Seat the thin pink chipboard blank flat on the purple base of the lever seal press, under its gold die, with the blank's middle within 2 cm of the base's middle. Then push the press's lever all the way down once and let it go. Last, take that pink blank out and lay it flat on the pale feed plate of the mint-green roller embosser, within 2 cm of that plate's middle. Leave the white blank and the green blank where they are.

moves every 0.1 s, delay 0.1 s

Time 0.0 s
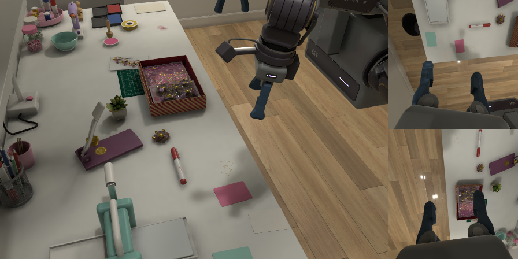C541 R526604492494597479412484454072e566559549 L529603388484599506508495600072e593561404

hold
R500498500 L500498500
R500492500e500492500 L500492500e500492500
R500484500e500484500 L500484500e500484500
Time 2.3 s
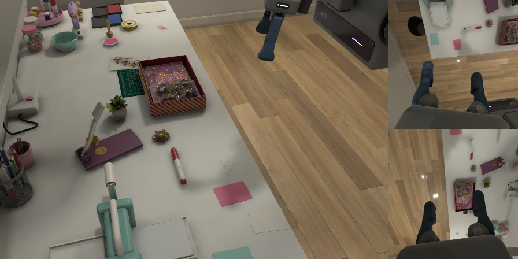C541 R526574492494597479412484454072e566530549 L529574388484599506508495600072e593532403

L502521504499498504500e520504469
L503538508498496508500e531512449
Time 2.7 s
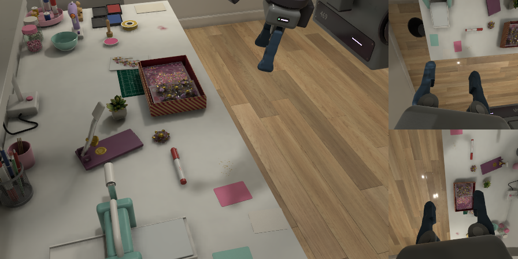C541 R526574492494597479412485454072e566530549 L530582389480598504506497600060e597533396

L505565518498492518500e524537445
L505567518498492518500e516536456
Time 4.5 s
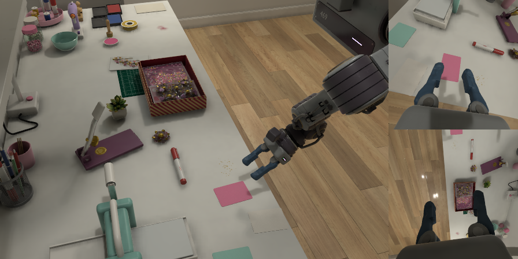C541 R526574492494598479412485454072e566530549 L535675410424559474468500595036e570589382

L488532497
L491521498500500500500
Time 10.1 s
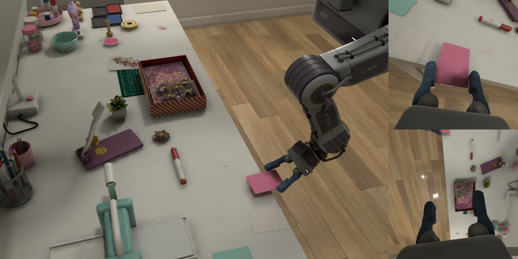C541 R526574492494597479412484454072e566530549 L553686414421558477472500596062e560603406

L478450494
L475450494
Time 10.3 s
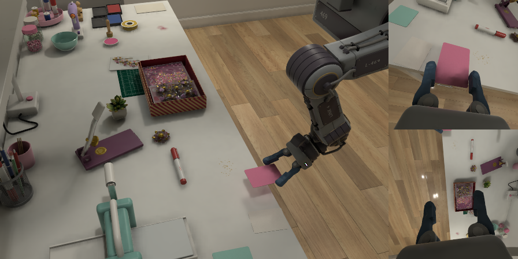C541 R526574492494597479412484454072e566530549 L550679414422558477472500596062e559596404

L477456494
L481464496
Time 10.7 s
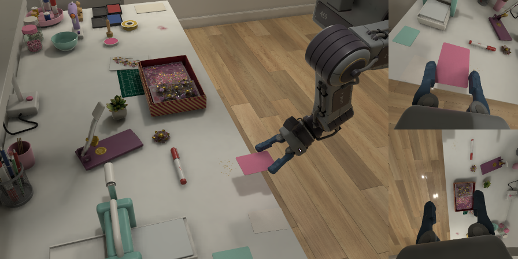C541 R526574492494597478412484454072e566530549 L543665412422558477472500596062e563581393

hold
hold
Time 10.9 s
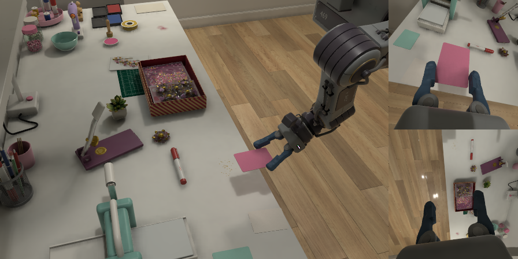C541 R526574492494597478412484454072e566530549 L542663411421557477472500596062e566578389

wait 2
B500500499
B503497492
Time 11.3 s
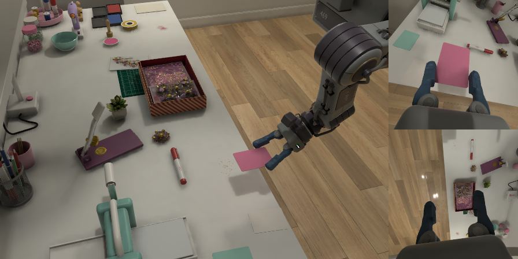C541 R526574492494597479412484454072e566530549 L542663411421557477472500596062e565578389

B509493478
B516488461
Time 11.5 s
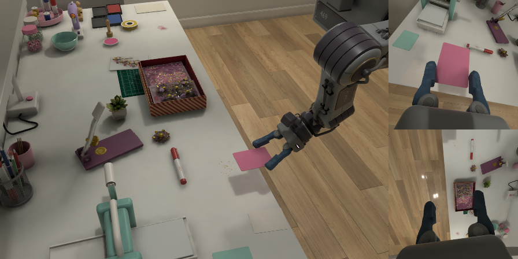C541 R526574493494597479412485456072e566530551 L541663413421557478474500596062e561578392

B522483447
B526479436
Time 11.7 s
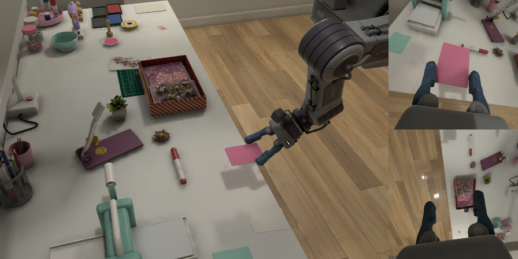C541 R522574501492597479409484461072e567530556 L532663419420557483480500598062e550578398

B528476429
B529475426
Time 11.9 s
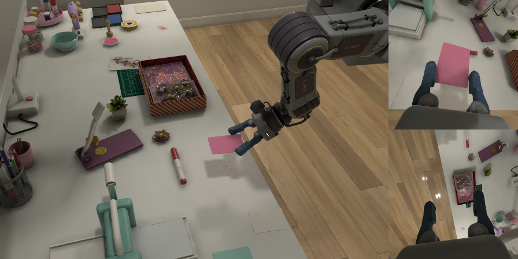C541 R518574513490597480406484470072e568530564 L520663431418557491489500599062e535578408

B528476427
B526478432
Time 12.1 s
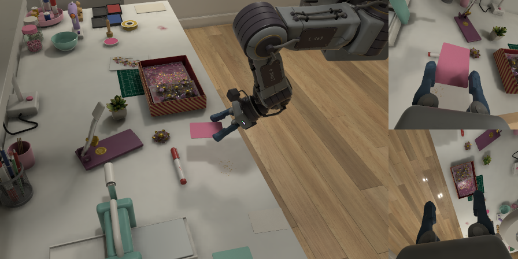C541 R515574527488597481403484481072e570530572 L508663445418557500500500600062e521578420

L501500500 B523481442
B519485454
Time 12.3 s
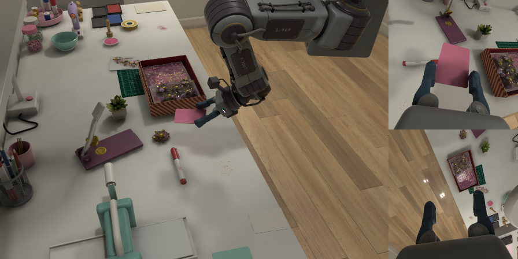C541 R513574539486597482402484490072e572530579 L498663459418557508510500600062e510578431

B513490469
B506496485
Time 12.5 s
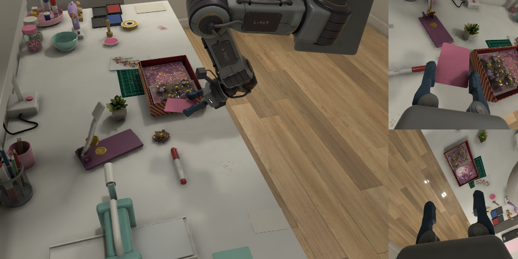C541 R513574546485597483401484495072e573530581 L494663466419557512515500599062e506578436

hold
hold
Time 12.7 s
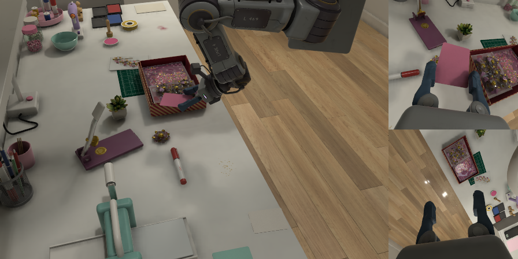C541 R513574550485597483401484498072e574530583 L492663471419557514518500598062e503578439

hold
hold
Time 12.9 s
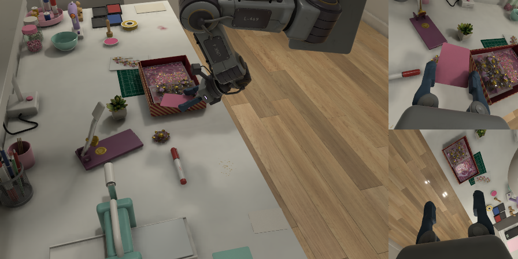C541 R513574549485597483401485497072e574530582 L492663470419557514517500598062e503578439

hold
L496502501500497500500
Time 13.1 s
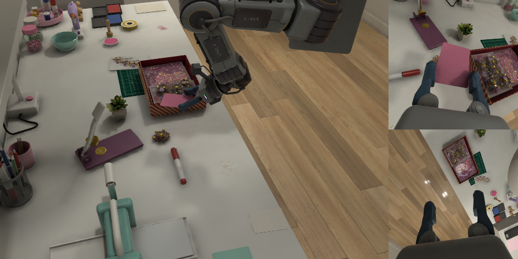C541 R513574549485597483401484497072e574530582 L492663470419557514517500598062e503578439

L491504500500494500500
L483506499501488500500
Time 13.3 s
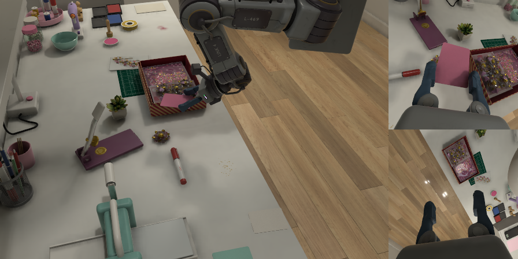C541 R513574549485597483401484497072e574530582 L492663470419557514517500599062e503579438

L475508497501483500500
L468509495501479501500
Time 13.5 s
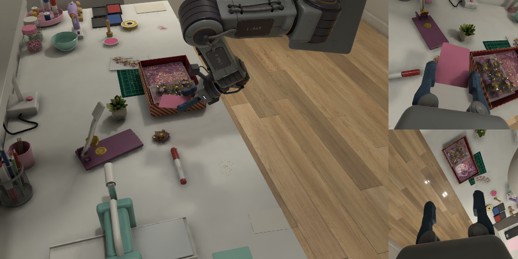C541 R513574549485597483401484497072e574530582 L490664470419558510512500599062e504585429

L464510491500477501500
L462511490500476501500
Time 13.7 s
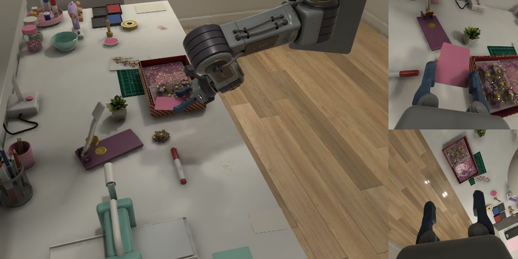C541 R513574549485597483401485497072e574530582 L484666470418558499498499600062e511601417

L462512490499476501500
L463513490499475500500
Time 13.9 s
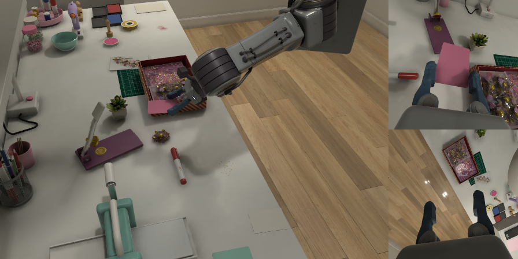C541 R513574549485597483401485497072e574530582 L480667469419557491488499599062e513606415

L464514491500475500500
L461517489500475500500
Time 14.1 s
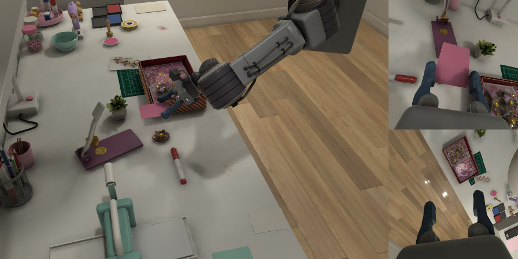C541 R513574549485598483401485497072e574530582 L474669468420557480476500597062e516614416

L457520486501476500500
L451524480501480499500
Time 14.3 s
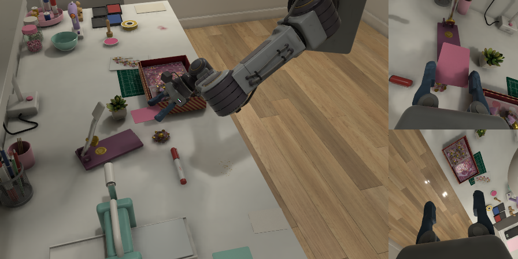C541 R513574549485598484401485497072e574530582 L466672466425557467459500591062e519624422

L449527474501485499500
L453527471501491498500
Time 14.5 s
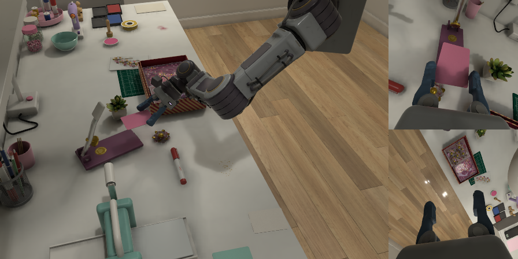C541 R513574549485598484401484497072e574530582 L458676463430558459449500586062e521629427

L459525472501496498500
L469520477
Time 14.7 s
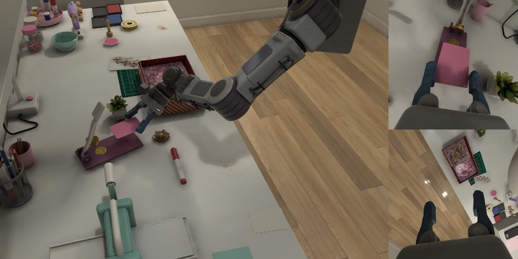C541 R513574549485598484401484497072e574530582 L452679459432558455445500584062e522631429

L478515483502500499500
L484512488502501499500
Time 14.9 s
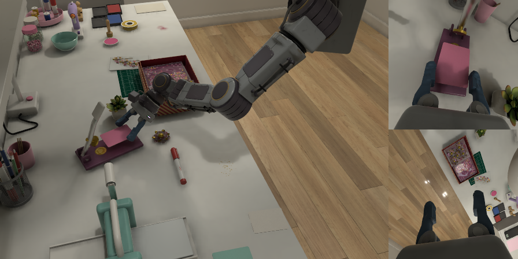C541 R513574549485597484401484497072e574530582 L446683455433559455444500583062e523633432

L486510491502501498500
L487509492
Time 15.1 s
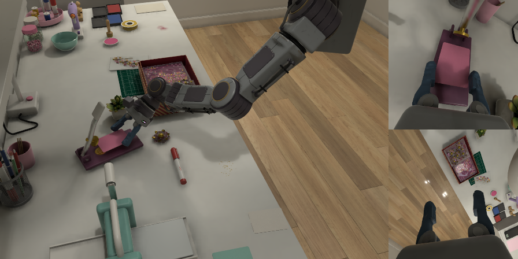C541 R513574549485597483401484497072e574530582 L443685453434560455444500583062e523633433

L489508493502500497500
L492506495
